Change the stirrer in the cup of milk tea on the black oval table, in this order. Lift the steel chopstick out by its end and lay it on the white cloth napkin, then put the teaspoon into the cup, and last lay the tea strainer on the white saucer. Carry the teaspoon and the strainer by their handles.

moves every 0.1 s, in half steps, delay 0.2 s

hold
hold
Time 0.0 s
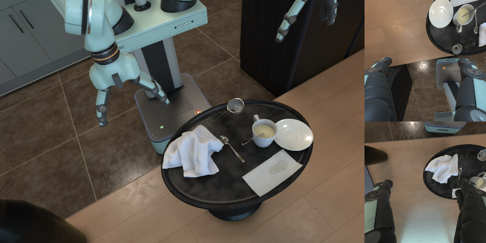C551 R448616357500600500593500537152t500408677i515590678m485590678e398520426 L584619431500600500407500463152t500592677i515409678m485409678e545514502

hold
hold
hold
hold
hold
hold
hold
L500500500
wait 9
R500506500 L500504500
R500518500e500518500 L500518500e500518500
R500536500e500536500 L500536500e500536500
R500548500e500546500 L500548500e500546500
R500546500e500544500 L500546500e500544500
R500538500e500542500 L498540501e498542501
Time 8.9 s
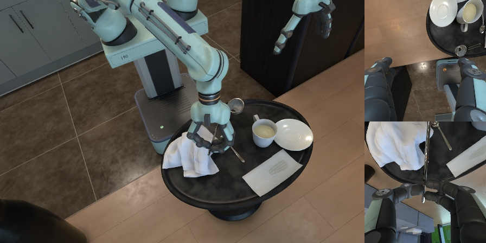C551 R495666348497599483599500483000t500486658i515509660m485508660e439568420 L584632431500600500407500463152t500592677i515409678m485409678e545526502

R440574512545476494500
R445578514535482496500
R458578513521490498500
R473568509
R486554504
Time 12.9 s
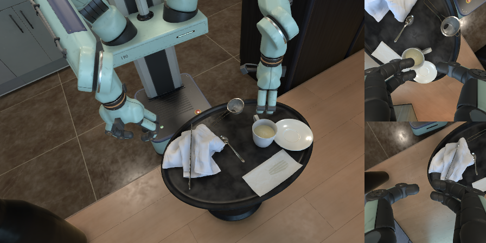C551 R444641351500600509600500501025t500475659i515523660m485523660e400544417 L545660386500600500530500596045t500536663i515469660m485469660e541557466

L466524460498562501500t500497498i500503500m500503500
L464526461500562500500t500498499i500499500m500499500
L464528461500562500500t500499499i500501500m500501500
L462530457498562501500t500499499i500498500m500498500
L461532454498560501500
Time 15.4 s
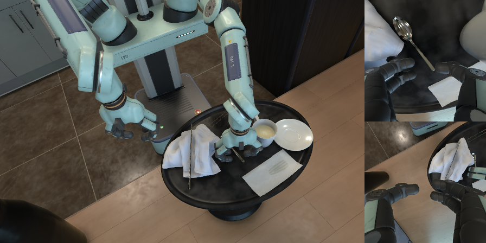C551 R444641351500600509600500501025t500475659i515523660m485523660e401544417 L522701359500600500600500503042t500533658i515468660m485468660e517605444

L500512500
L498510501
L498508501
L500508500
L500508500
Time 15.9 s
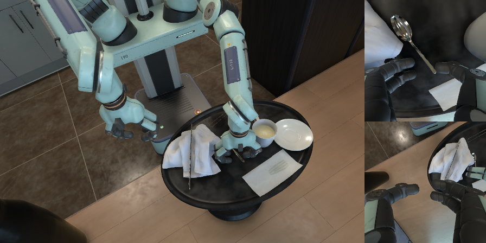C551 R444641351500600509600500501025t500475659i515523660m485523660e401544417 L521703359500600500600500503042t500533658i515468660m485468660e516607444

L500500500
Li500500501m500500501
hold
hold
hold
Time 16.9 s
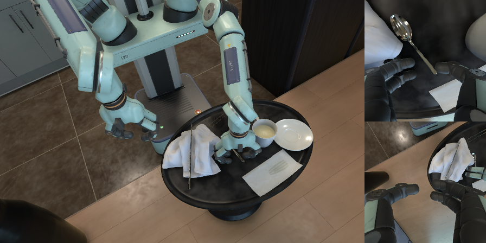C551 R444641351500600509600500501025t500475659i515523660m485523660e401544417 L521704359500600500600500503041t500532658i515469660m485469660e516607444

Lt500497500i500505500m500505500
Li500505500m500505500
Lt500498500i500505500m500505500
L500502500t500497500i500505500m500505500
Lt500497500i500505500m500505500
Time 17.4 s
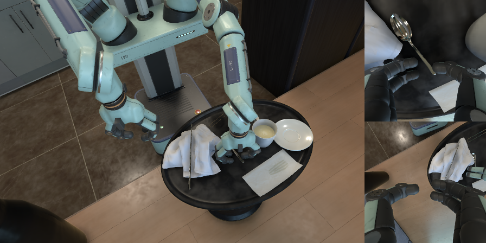C551 R444641351500600509600500501025t500475659i515523660m485523660e401544417 L521704359500600500600500503027t500527658i515477660m485477660e516607444

Lt500496500i500505500m500505500
Lt500496500i500505500m500505500
Lt500496500i500505500m500505500
Lt500496500i500505500m500505500
Lt500496500i500505500m500505500
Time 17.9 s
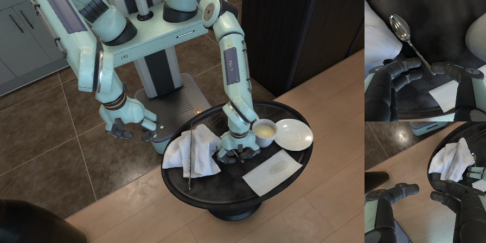C551 R444641351500600509600500501025t500475659i515523660m485523660e401544417 L521704359500600500600500503016t500522658i515484660m485484660e516607444

Lt500496500i500500501m500505500
Lt500501500i500499500m500505500
Lm500505500
Lt500499499i500502499m500500499
L500502500t500497499i500503499m500499499
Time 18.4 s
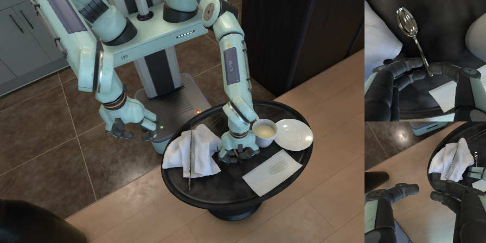C551 R444641351500600509600500501025t500475659i515523660m485523660e401544417 L521704359500600500600500503007t500519658i515487660m485492660e516607444

Lt500496499i500504499m500499499
hold
hold
Lt500498500i500502500m500501500
hold
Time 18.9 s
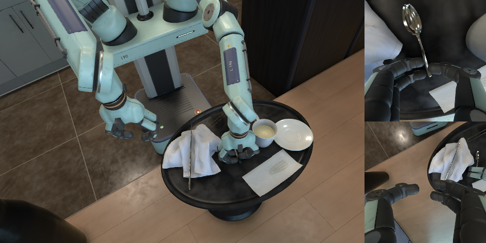C551 R444641351500600509600500501025t500475659i515523660m485523660e401544417 L521704359500600500600500503004t500517657i515489659m485491659e516607444

hold
Lt500498499m500501500
Li500502499
hold
hold
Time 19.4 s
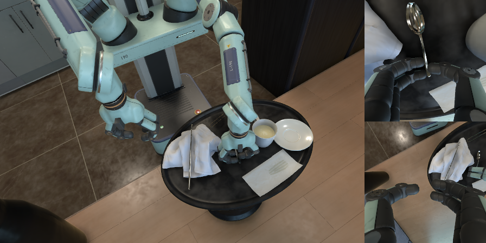C551 R444641351500600509600500501025t500475659i515523660m485523660e401544417 L521704359500600500600500503002t500516658i515490659m485492659e516607444

L500496500t500498500i500502500
L500490500
L500484500
L501482502t500498499i500503499m500501500
L501480502t500497499
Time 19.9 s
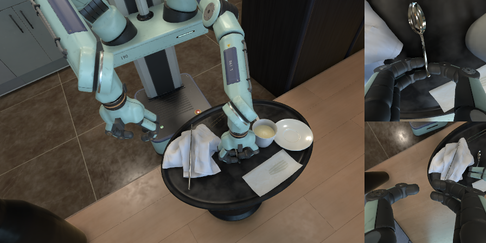C551 R444641351500600509600500501025t500475659i515523660m485523660e401544417 L521703359500600500600500503001t500515658i515490659m485493659e517605444

L500480500m500502500
L500486500i500502500
hold
L500500500t500497498
Lm500502499
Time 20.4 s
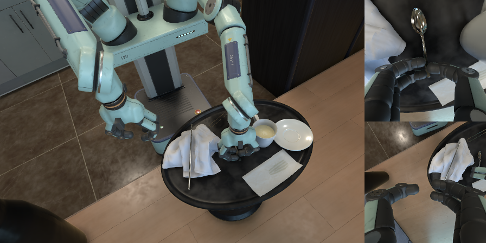C551 R444641351500600509600500501025t500475659i515523660m485523660e401544417 L521699359500600500600500503000t500515659i515492659m485493659e518602444

hold
L500498500
L500494500
L500486500
L500476500
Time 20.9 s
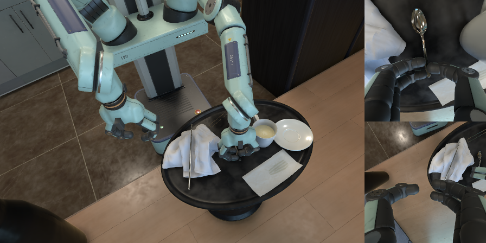C551 R444641351500600509600500501025t500475659i515523660m485523660e401544417 L521699359500600500600500503000t500515659i515492660m485493659e518602444

L506468498501494497500
L514462496501486493500
L525460492500476489500
L538460488498466486500
L547462487497458482500
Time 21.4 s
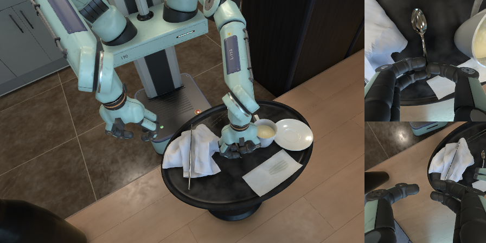C551 R444641351500600509600500501025t500475659i515523660m485523660e401544417 L524690358504600500599496512000t500515659i515492660m485493659e517597444

L548464491495456478500
L549464497493456479500
L548464501493456479500
L546464507493454479500
L541466509493454479500
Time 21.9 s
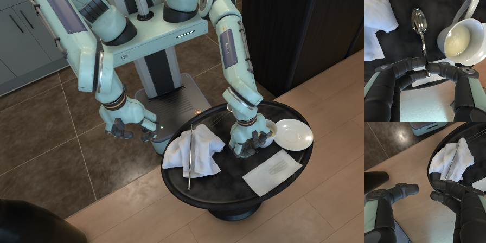C551 R444641351500600509600500501025t500475659i515523660m485523660e401544417 L537680357522598500585481550000t500515659i515492660m485493659e514595443

L540462513493456479500
L537462517493456479500
L537460521493454477500
L534462525493454477500
L529462527490456476500
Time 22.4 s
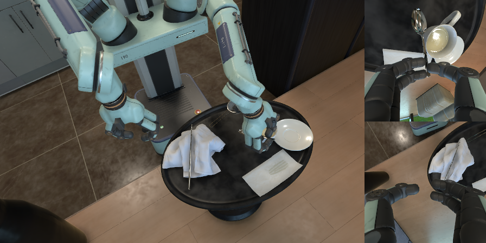C551 R444641351500600509600500501025t500475659i515523660m485523660e401544417 L548671360539592506552473581000t500515659i515492660m485493659e511590443

L528462531485458476500
L526462535483460475500e506432515
L523464538481460475500
L521468539478462474500
L520470542478462474500
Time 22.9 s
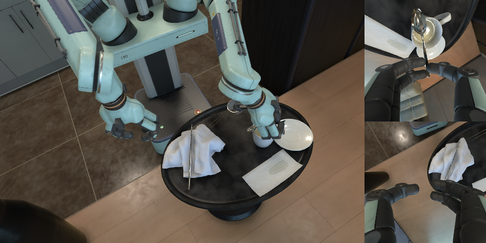C551 R444641351500600509600500501025t500475659i515523660m485523660e401543417 L555661368553584511516477596000t500515659i515492660m485493659e511577445

L519476544479466476500
L522484543481470480500
L518494533485478485500
L512502523491486489500
L505506511
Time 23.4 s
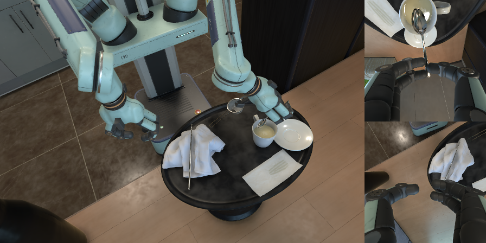C551 R444641351500600509600500501025t500475659i515523660m485523660e401544417 L561655379566574514484496599000t500515659i515492660m485493659e510564449

L502502504499498498500
hold
hold
hold
L497510499
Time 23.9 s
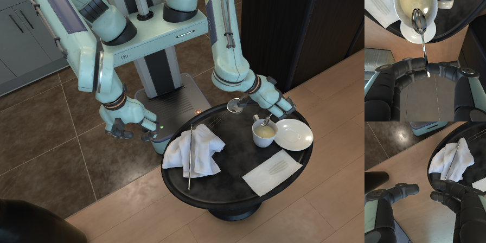C551 R444641351500600509600500501025t500475659i515523660m485523660e401543417 L562656381568572515479500598000t500515659i515492660m485493659e510564449

L494522500500500496500
L487538499503500486500
L477550497505500476500
L472558496505500472500t500496497i500501500
L475558497504500474500
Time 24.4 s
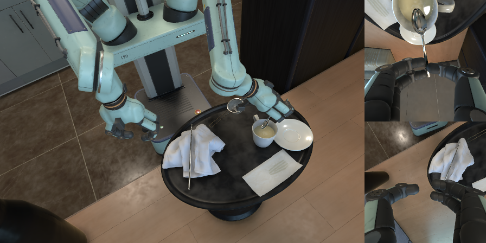C551 R444641351500600509600500501025t500475659i515523660m485523660e401543417 L561661381572567516479500598000t500515659i515492660m485493659e504571445

L482550499503500481500
L491540499
L496530502501500497500
L501524502
L501516502
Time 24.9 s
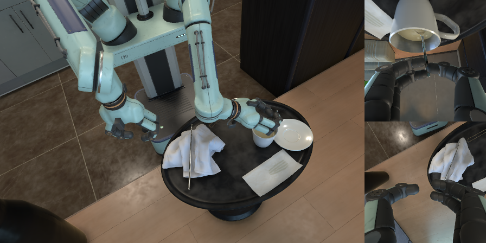C551 R444641351500600509600500501025t500475659i515523660m485523660e401543417 L556675380582554518479500598000t500515659i515492660m485493659e495587441

L500510500
L498504501
hold
hold
hold
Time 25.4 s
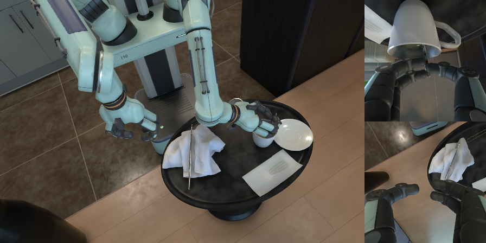C551 R444641351500600509600500501025t500475659i515523660m485523660e401543417 L556677380582554518479500598000t500515658i515492660m485493659e496589441

Lt500498499m500501500
L500498500t500500501i500501500m500501500
Lt500501500i500499500m500499500
hold
L497496499t500502499i500498500m500498500
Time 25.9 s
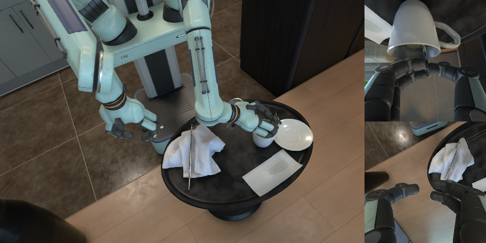C551 R444641351500600509600500501025t500475659i515523660m485523660e401544417 L556677380582554518479500598000t500515659i515492660m485493659e496588441

L493490499i500498500m500498500
L486478497t500505500i500493500m500492500
L478468499t500507500i500490500m500489500
L459466506496498506500t500510501i500487500m500486501e494456507
L440470517493494514500t500511502i500488500m500487501
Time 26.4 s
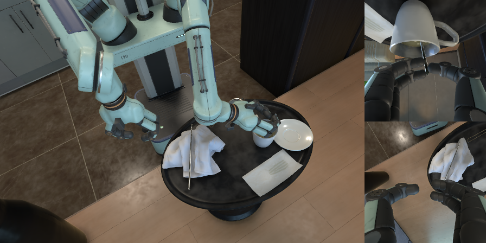C551 R444641351500600509600500501025t500475659i515523660m485523660e401543417 L554674380582554518479500598008t500519658i515487660m485488659e494585441

L425488534489490524500t500507501
L418508548484486535500t500502500
L420522553481480543500t500499499
L425530553481476547500t500499499
L429536554483476548500
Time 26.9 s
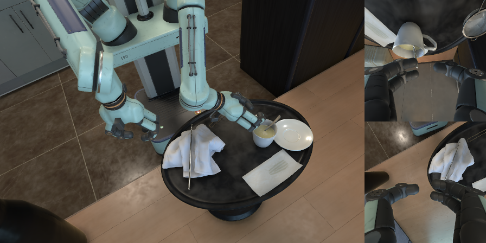C551 R444641351500600509600500501025t500475659i515523660m485523660e401544417 L534672389565574517469505595033t500529659i515474660m485473660e498566447

L434540554485476547500
L437546552488476544500e583482528
L443550550490478539500
L458550539495484528500
L473544529497490519500
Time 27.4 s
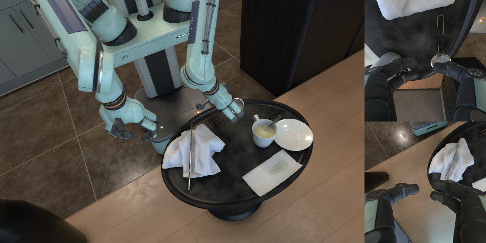C551 R444641351500600509600500501025t500475659i515523660m485523660e401544417 L517682401532593516451502587033t500529659i515474660m485473660e516558454

L485534517498494512500
L497522508499496507500
L500510504
hold
hold
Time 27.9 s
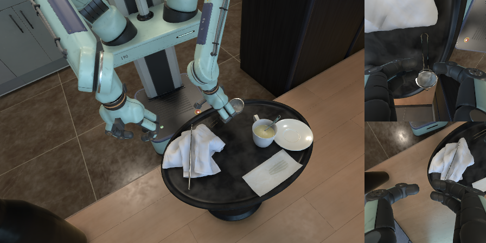C551 R444641351500600509600500501025t500475659i515523660m485523660e401544417 L512691407519597515445498583033t500529659i515474660m485473660e521560454

L502500499
hold
hold
L503510503t500498500i500501500m500502500
L507522506t500495500i500505500m500505500
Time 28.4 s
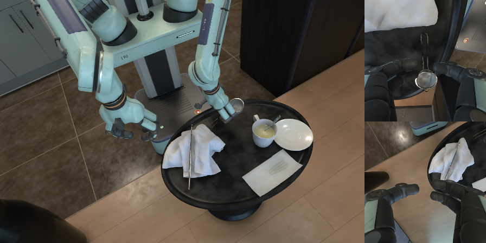C551 R444641351500600509600500501025t500475659i515523660m485523660e401544417 L512691407519597515445498583033t500529659i515474660m485473660e522561454

L509534507t500495500
L509536507501500502500t500496500i500505500m500505500
L507532506t500497500i500505500m500505500
L505526507i500505500m500505500
L503518503t500497500i500505500m500505500
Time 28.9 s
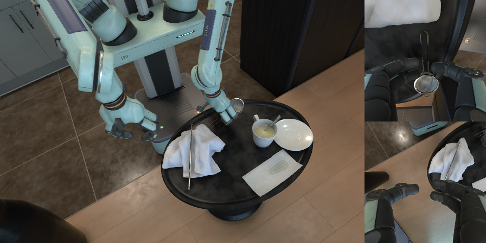C551 R444641351500600509600500501025t500475659i515523660m485523660e401544417 L514699408518597516445497583021t500523659i515479660m485479660e523565453

L501512502t500497500i500505500m500505500
Lt500501500i500505500m500505500
L501502502t500500499i500499500m500501500
Lt500498499i500501499m500501499
Lt500495498i500501499m500502498
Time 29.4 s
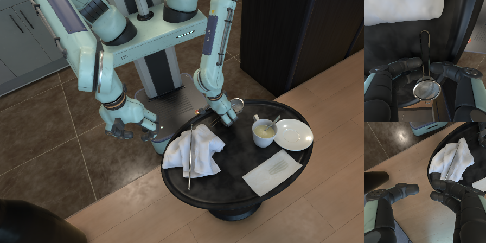C551 R444641351500600509600500501025t500475659i515523660m485523660e401544417 L514701409518597516445497583015t500522659i515485660m485484660e523567452

Lt500495498i500503498
Lt500495498m500504498
Li500504499
L500498500t500496499i500503499m500504499
L500494500m500503499
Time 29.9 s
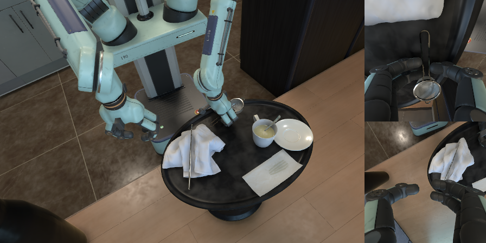C551 R444641351500600509600500501025t500475659i515523660m485523660e401544417 L514702409518597516445497583014t500521658i515484659m485484660e523567452

L500486500t500497499
L501476502
L511470506501508502500
L527468512502518504500i500502500e530472524
L543472521500530506500e546472533
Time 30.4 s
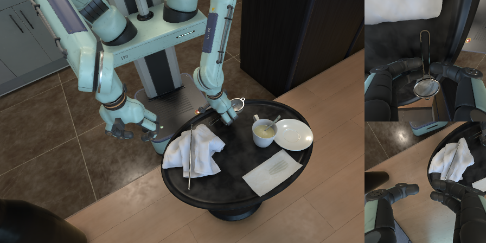C551 R444641351500600509600500501025t500475659i515523660m485523660e401544417 L515697409518597515446497584014t500521658i515484659m485484660e524563454

L555476522501542508500
L561480522502550510500
L560484518503554512500t500497499
L557488513504556509500
L555490507501556508500
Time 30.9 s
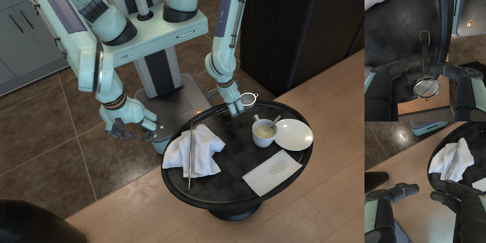C551 R444641351500600509600500501025t500475659i515523660m485523660e401544417 L528691415515598510482493598014t500521658i515484660m485484660e537557464

L552492504501556508500
L551492502501558508500
L550494501500558506500
L549494497499558507500
L547496493498558505500
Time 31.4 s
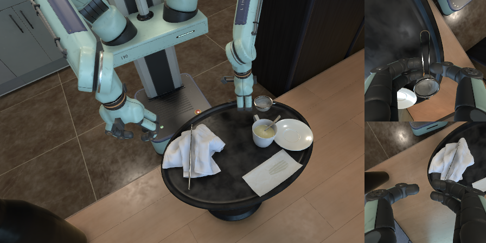C551 R444641351500600509600500501025t500475659i515523660m485523660e401544417 L541690416512599505530492595014t500521659i515484660m485484660e548556472

L548496491498558505500t500497499i500503499m500502500e541514530
L547496487498556505500
L548498484497556503500i500503499
L546500481496558502500t500497499i500503499m500501500
L545500479496558502500i500503499m500501500
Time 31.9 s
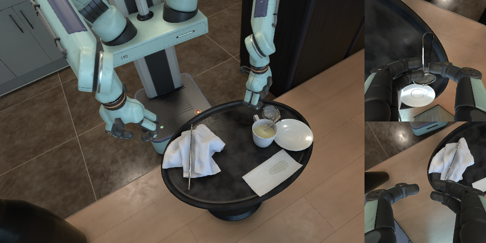C551 R444641351500600509600500501025t500475659i515523660m485523660e401544417 L553688413508600498573495568010t500519658i515485660m485487659e558559480

L547502473494558502500
L548502469494558500500t500497499m500501500
L549504462493558499500i500503500m500501500
L550506455495556498500
L550510449495548498500t500497498m500501500
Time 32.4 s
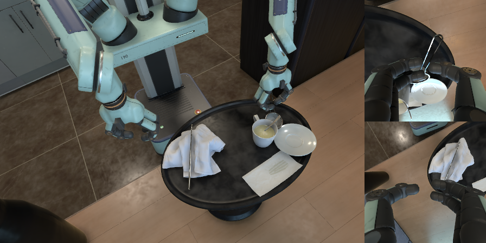C551 R444641351500600509600500501025t500475659i515523660m485523660e401544417 L567689405503600491599498516008t500518659i515487659m485489659e565567483

L545514442495538498500
L537520448497526499500
L524524459
L513526475
L505526487
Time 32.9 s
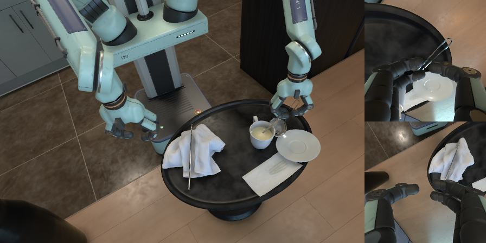C551 R444641351500600509600500501025t500475659i515523660m485523660e400544417 L577692393500599488599498487008t500519660i515488659m485489659e565581478

L501524497
L500518500
L500510500499500498500
hold
L500504500
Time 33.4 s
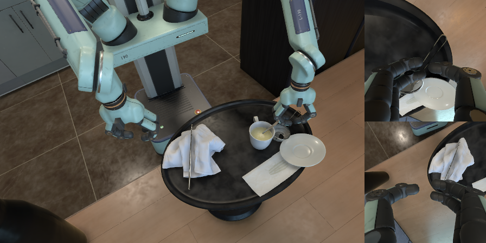C551 R444641351500600509600500501025t500475659i515523660m485523660e401544417 L578698390500599487599498487008t500519659i515486661m485491658e565585476

hold
Lt500495497i500504498m500498502
L501504502
L502502506500498500500e507504506
L504500509500494500500
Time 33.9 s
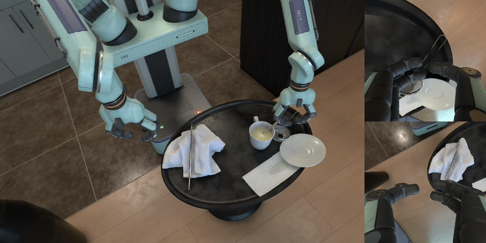C551 R444641351500600509600500501025t500475659i515523660m485523660e401544417 L578698390501599487599497486008t500519659i515486661m485491658e565585476

L503498518502490499500
L500498526502486499500
L494496531503480501500t500496498i500505498m500500501
L488498533503474503500i500504498m500500501
L484498535503466503500m500500501
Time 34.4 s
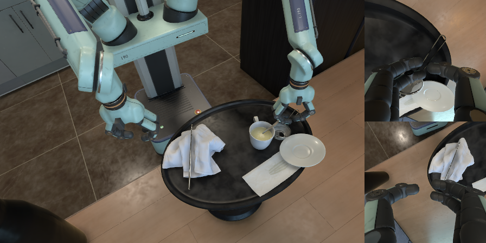C551 R444641351500600509600500501025t500475659i515523660m485523660e401544417 L578697394502599487600498494003t500514657i515487661m485491658e567582479

L489500524503474501500i500503499m500500501
Lt500499500i500503499m500500501
Li500503499
L500500500500500500500i500503499m500500501
Lt500499500m500500501
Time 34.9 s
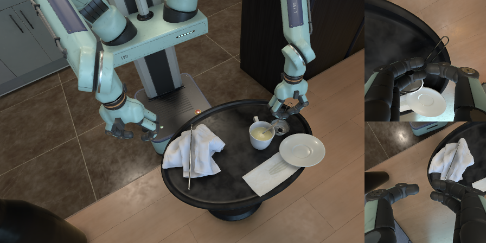C551 R444641351500600509600500501025t500475659i515523660m485523660e401544417 L576697400503599489599499513000t500513657i515489660m485493658e567578481

Lt500501500i500501499m500498501
L500498500t500507502i500493500m500490502
L500496500t500514502i500485500m500488501
L500494500t500514502i500485500m500482502
L500496500500504500500t500509500i500487499m500484501
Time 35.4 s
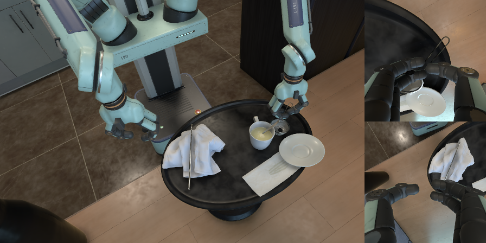C551 R444641351500600509600500501025t500475659i515523660m485523660e401544417 L576697400503599489599499513006t500517658i515486661m485489659e567577481

L500498500500510500500i500491499m500490501
L500498500503524501500t500502500m500494500
L500496500503538501500t500501500
L500496500503550503500m500497501
L501496502503556503500i500501499
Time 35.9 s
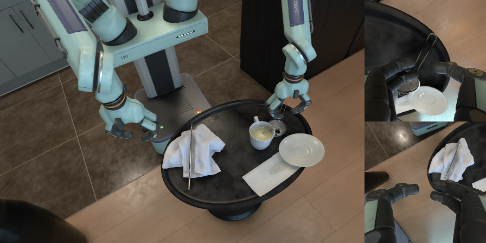C551 R444641351500600509600500501025t500475659i515523660m485523660e401544417 L576696400501599490600499501035t500529659i515469660m485473660e567578481

L502496499503556503500i500502499m500499501
L502496499501552502500i500503499
L501496502501542502500i500504499
L501496502501528502500i500504500m500500501
L500498500501514502500
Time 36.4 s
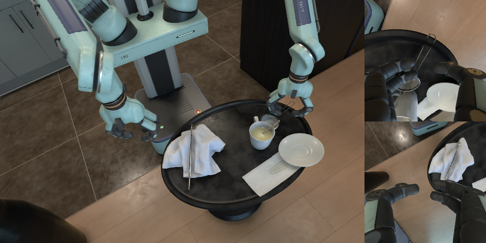C551 R444641351500600509600500501025t500475659i515523660m485523660e401544417 L576695400494600494588502452035t500529658i515470660m485471660e569582482

L500500500500506500500i500503500m500501500
hold
hold
hold
L500500500499500503500
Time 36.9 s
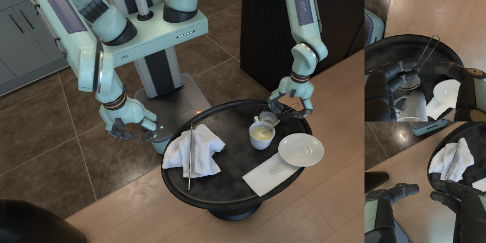C551 R444641351500600509600500501025t500475659i515523660m485523660e401544417 L576695400493600494584502446033t500529658i515474660m485472660e569582482

L499502503495500513500
L499504507490500524500
L502508510486498530500i500499500
L500510511485498530500
L498512512488500527500
